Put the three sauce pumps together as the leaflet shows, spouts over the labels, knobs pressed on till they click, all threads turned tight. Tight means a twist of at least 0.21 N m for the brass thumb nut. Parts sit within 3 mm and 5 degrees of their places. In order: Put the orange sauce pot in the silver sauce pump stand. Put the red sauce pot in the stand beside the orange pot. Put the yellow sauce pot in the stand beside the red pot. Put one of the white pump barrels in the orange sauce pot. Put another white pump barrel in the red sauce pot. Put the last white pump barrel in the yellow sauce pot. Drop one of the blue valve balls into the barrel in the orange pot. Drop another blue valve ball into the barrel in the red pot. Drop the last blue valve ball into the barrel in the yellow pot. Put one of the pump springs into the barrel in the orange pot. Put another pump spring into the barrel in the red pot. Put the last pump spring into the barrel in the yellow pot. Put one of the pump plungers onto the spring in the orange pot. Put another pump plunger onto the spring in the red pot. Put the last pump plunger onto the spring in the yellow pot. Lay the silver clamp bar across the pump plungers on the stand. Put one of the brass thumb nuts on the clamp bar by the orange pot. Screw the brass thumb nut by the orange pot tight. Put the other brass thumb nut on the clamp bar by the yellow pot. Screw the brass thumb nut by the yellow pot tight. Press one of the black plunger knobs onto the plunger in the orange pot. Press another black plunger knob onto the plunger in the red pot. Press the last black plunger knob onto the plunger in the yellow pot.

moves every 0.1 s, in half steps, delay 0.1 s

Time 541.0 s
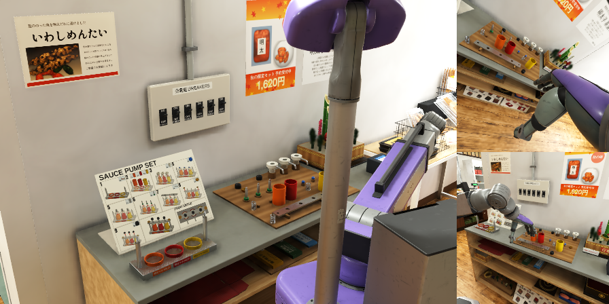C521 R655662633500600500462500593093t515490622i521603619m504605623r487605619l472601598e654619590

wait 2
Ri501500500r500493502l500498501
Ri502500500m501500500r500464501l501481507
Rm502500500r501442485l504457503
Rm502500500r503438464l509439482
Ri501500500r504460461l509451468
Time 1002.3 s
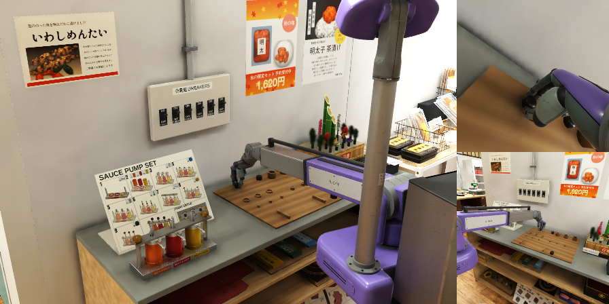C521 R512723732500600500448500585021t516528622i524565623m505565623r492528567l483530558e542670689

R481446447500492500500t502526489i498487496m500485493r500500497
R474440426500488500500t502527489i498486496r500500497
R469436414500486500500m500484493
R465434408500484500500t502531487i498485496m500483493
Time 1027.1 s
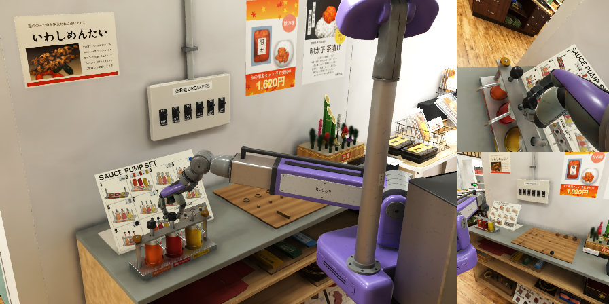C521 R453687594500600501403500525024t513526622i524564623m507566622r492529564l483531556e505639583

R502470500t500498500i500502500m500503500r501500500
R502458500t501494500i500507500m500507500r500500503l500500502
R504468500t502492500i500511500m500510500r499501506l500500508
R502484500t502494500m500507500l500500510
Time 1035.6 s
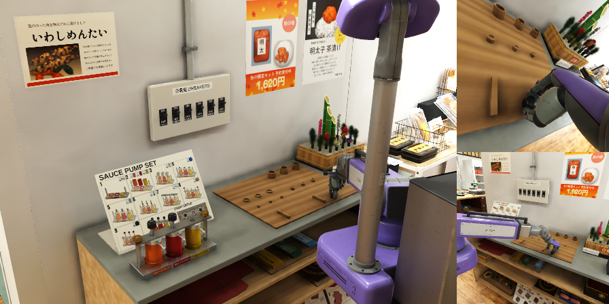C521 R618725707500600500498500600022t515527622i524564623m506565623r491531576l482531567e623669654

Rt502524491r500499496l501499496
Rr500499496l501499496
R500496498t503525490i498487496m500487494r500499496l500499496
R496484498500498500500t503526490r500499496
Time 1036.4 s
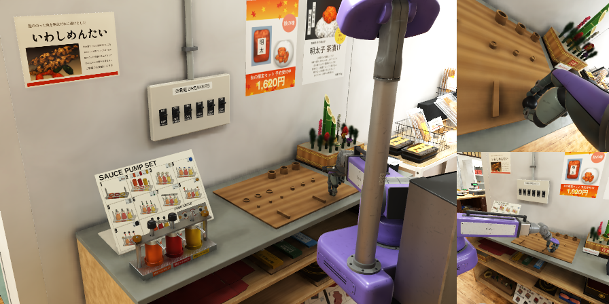C521 R615719706500600500495500600021t514527622i524563623m506565623r492528568l483530558e621665653

R411436473500476500500t504530487i497483495m500484493
R404436468500474500500m499484493r500500497
R400436468500474500500t504531486
R398440468500474502500i497484495r500501498l501500500
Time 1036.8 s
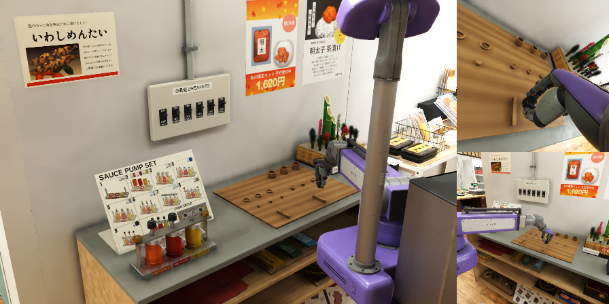C521 R602709702500600500482500598021t514528622i524563623m507565623r492528565l483531557e611656649

R398444468498474502500
R396450466498472502500
R394456466500472502500
R390464461500472502500
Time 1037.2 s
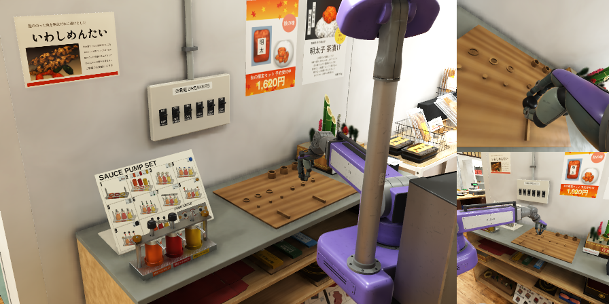C521 R579697694501600500463500593021t514528621i524563623m505565623r492529564l483531556e599647646

R390472455500472502500
R393476450500474502500
R395478444498474502500
R397478438498476502500
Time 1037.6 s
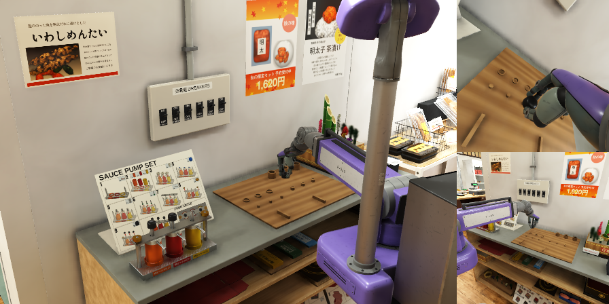C521 R557690686501600501447500585021t514528621i524563623m505565623r492529564l483531556e585642641

R402478436500478502500
R402476430500478502500
R404476428498478502500
R406474426498478502500
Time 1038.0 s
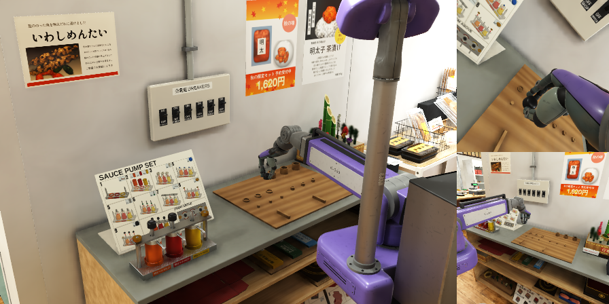C521 R537686674501600501434500576021t514528621i524563623m505565623r492529564l483531556e571638634

R410472427500480502500
R415474419500482502500
R417478415498482502500
R419484413498484502500
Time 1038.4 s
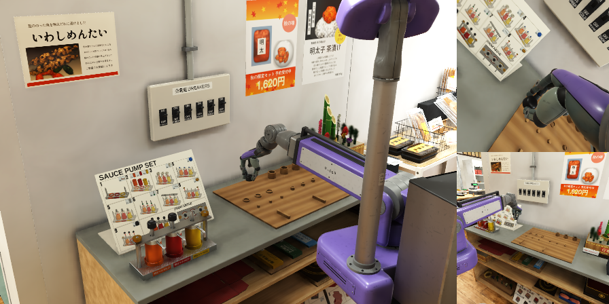C521 R521682661501600501426500567021t514528621i524563623m505565623r492529564l483531556e559635624

R419488413498482502500
R419492411500482502500
R419492413500482502500
R417494413498482502500
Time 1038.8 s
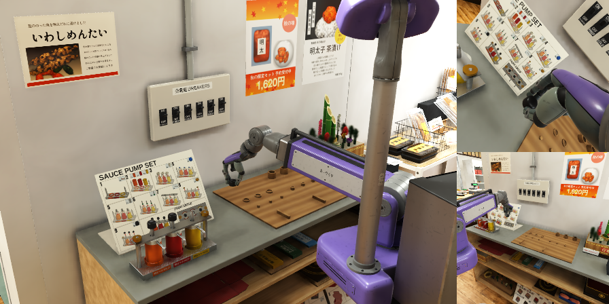C521 R503679642500600500418500557021t514528621i524563623m505565623r492529564l483531556e547633613

R417496415498482500500
R417498415498482500500
R417498415498482502500
R421500417498484502500
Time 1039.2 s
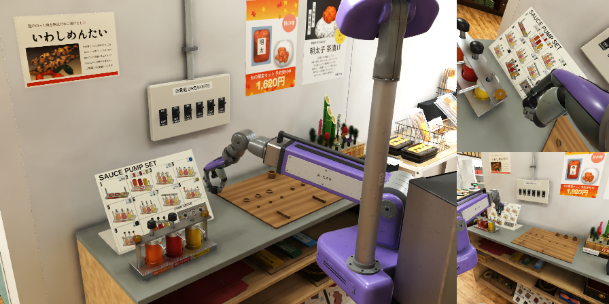C521 R486678625501600500411501546021t514528621i524563623m505565623r492529564l483531556e534632602

R426502424500484502500
R440508438500486502500
R457512455498490502500
R477520477
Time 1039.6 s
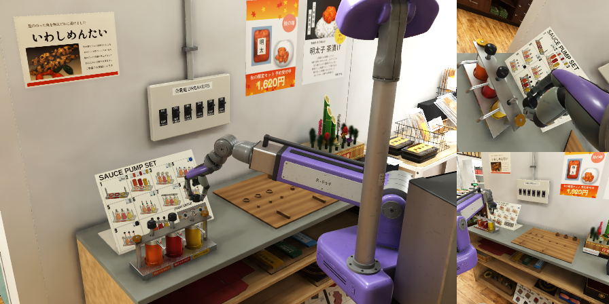C521 R471679610501600500407500537021t514528621i524563623m505565623r492529564l483531556e521632593

R493526490
R500522498
hold
hold
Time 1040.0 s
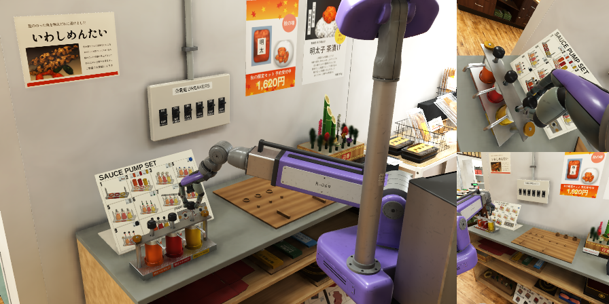C521 R468684606500600499406500535021t514528621i524563623m505565623r492529564l483531556e519636591

hold
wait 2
R504496502
hold
hold
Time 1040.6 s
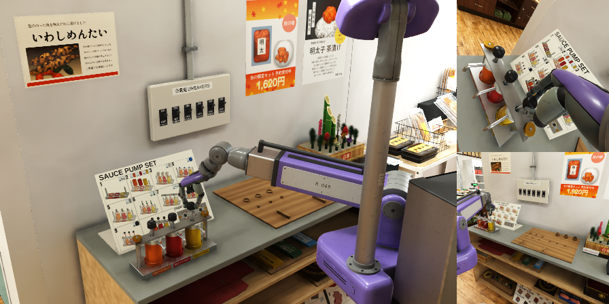C521 R468684606500600499406500535021t514528621i524563623m505565623r492529564l483531556e519636591

hold
R502500500
R504502498
R506506498t504530487i497482494
R506508498
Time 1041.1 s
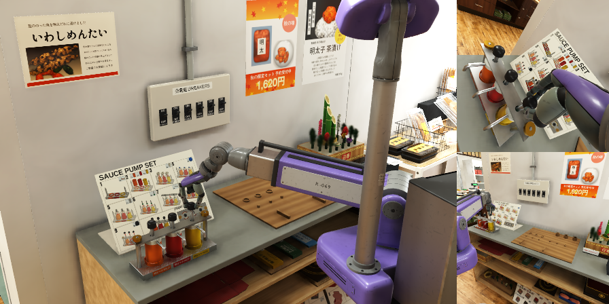C521 R468684606500600499406500535021t514528621i524563623m505565623r492529564l483531556e519636591

R504510498
R502510500
R502512500
R502510500
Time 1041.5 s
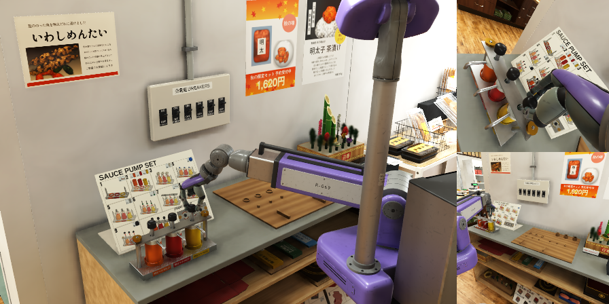C521 R469686606500600499406500535021t514528622i523563623m505565623r492529564l483531556e520638591

R502510500
R502510500
R502514500
R502516500
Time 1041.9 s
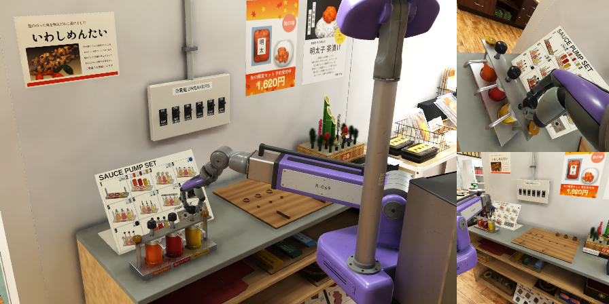C521 R469688606500600499406500535021t514528621i523563623m505565622r492529564l483531556e520640591

R502520500
hold
R502498502t505531486i498485495
hold
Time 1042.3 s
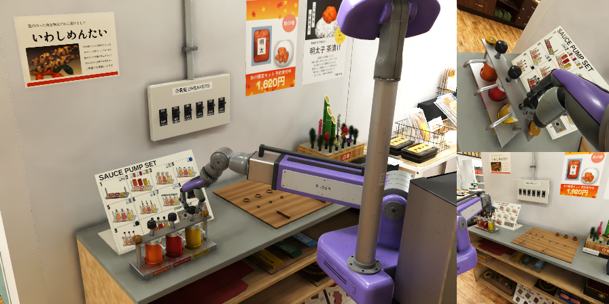C521 R468688606499600500406500535020t514528621i523562622m505564622r492529564l483531556e519640591

hold
R504500500
hold
hold
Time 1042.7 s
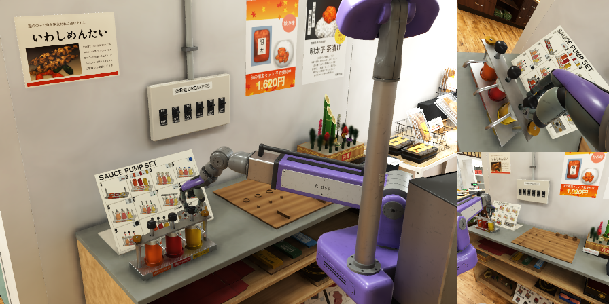C521 R468688606500600499406500535021t515528621i524563622m505565622r492529564l483531556e519640591

R502498498
R502494498
R502492498
R502492498
hold
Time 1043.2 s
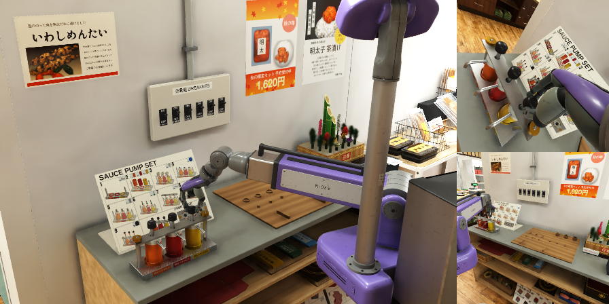C521 R468688606500600499406500535021t515528621i524563623m505565622r492529564l483531556e520639591

hold
Rt502519493i498490497m500490496
R502496500t500503499i500498499m500498499r500500499
Rt500499500i500501500m500501500r500500499
R502494500r499500500
R502490500t500500499i500501500m500501500r499500500
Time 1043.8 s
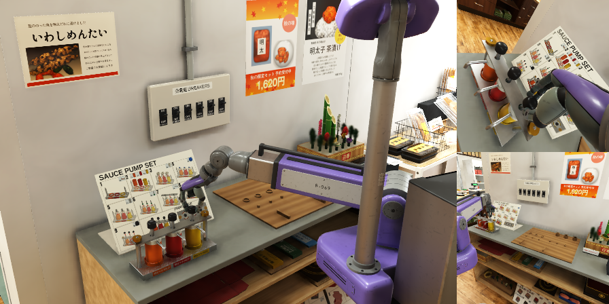C521 R468687606500600499406500535025t515526622i524565623m505566623r492529564l483531556e520639591

R502484500i500501500m500501500r500500499
R502470500t500497500i500504500m500504500r500500499
R502460500t500493500i500508500m500508499r500500503l500500502
R502468500t500492501i500510501m501509500l499500509
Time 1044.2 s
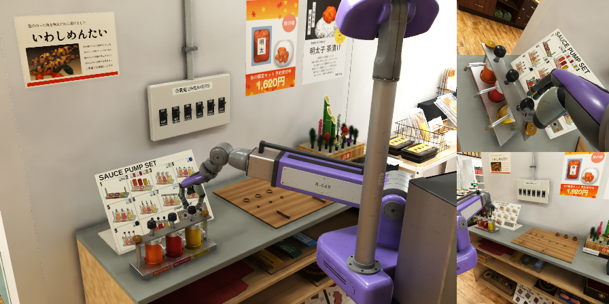C521 R468683606500600499406500535029t515524621i524567623m505569623r492529565l483531556e519637591

R502484500i500508500r499502509l500500507
Rl500501509
Rr500501504l500501505
Rr500501503l500501504
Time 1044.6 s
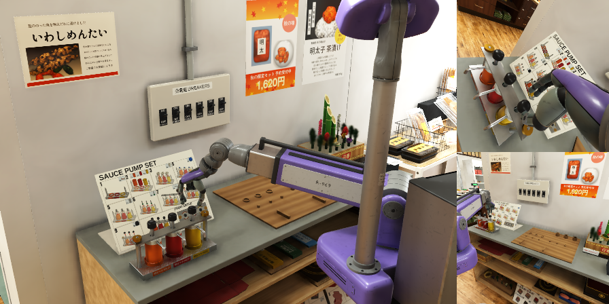C521 R468681606500600499406500535044t515517622i524577623m506577623r491530574l483531565e519633591

R506490498t500498500i500503500m500503500r500501503
R510472497t500495500i500506500m500506500l500501502
R523452491t500491500i500509500m500509500r500500502l500501502
R539440486t500489500i500510500m500511500l500501502
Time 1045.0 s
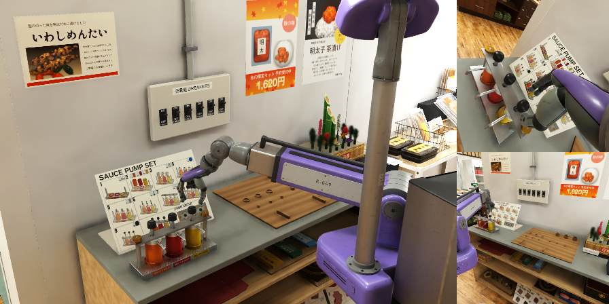C521 R469677605500600499406500535051t515514622i524581623m506581623r492531577l482532568e520632591

R555438481i500508500m500508500
R563444478l500500502
R559456479l500500501
R549470485l500500501
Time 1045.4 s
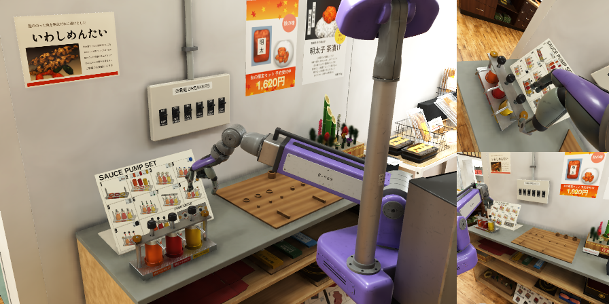C521 R480666601499600499406500535070t514505622i524590623m506590623r492531578l482533570e529623587

R533482490
hold
hold
hold
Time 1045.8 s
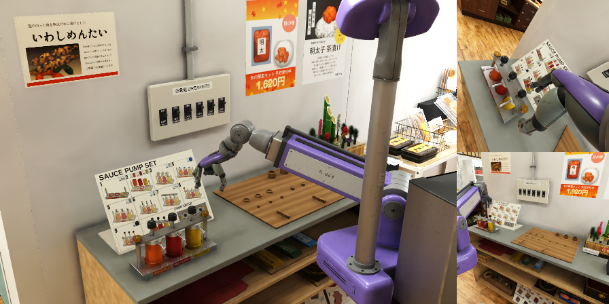C521 R485663600500600499406500535070t514505622i524590623m506590623r492531578l482532570e535620585

hold
hold
hold
hold
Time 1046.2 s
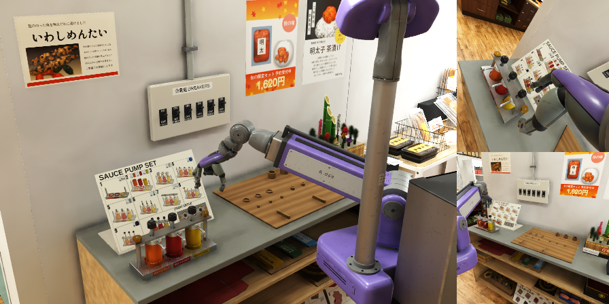C521 R485663600500600499406500535070t514505622i524590623m506590623r492531578l482532570e535620585

hold
hold
hold
hold
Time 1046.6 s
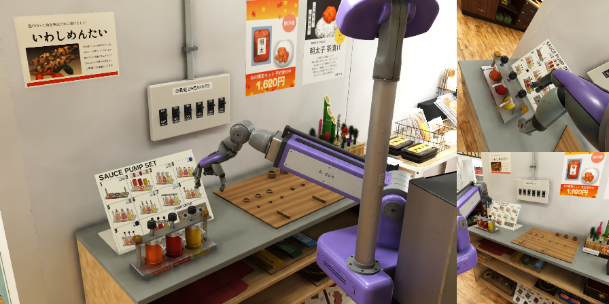C521 R485663600500600499406500535070t514505622i524590623m506590623r492531578l482532570e535620585

done
